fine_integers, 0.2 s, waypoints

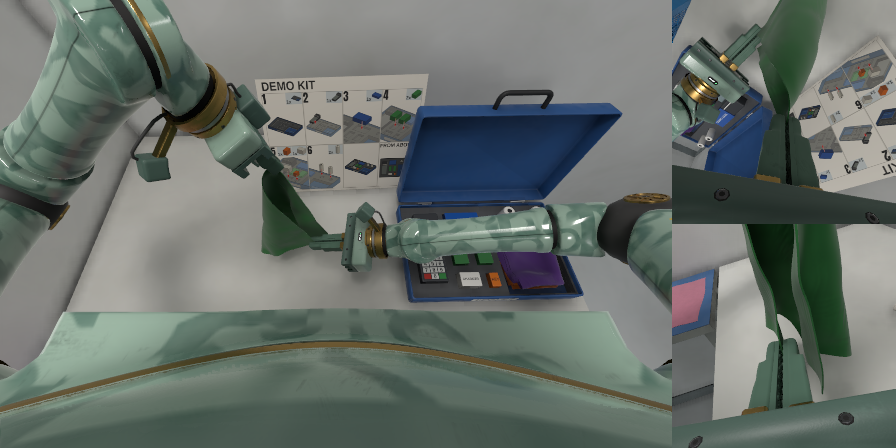R 316 42 147, 13 92 -38, 99 -13 0, 2. L 354 94 361, 20 -32 -93, 85 52 0, 1. Base. Head 0 63. Camera 96 0 671, 45 0 -89, 0 -100 0
31551,4204,14715,-16057,-14076,-10826,188,35443,9445,36115,13660,24376,-2591,121,0,0,0,-12,11001

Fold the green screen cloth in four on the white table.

31529,4215,14733,-16057,-14084,-10838,5,35427,9434,36133,13671,24368,-2589,0,-8,8,6,-16,10996
